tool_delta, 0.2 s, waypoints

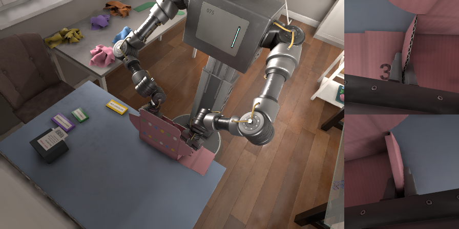R -39 986 643, -24 90 -37, -85 0 53, 10. L 164 999 515, -29 91 -31, -73 0 68, 2. Base. Camera 1016, 8 79 60, 99 -10 0

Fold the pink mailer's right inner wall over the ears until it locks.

R493500514500499501499 L498500507500499501498
